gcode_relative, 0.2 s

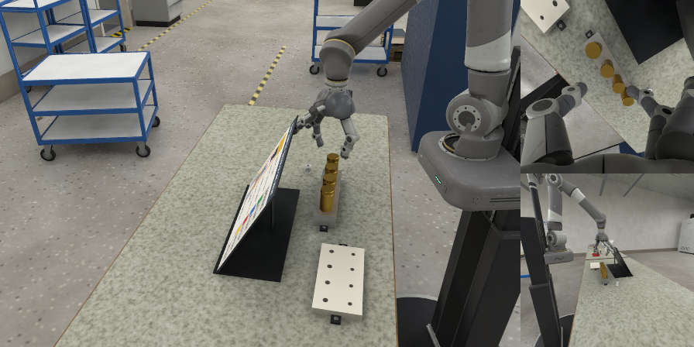R 405 -99 223, 0 0 -100, 62 -78 0, 70, tips 0 -48 176, 30 125 157, 0 45 178, -30 125 157. Base. Camera 652 1032 854, -3 -84 -54, -100 5 -2

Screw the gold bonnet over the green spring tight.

G91 G1 X-0.9 Y0.3 Z0.1 A0.0 B0.0 C0.0 S70.8
M100 (index) 0.0 0.9 -1.2
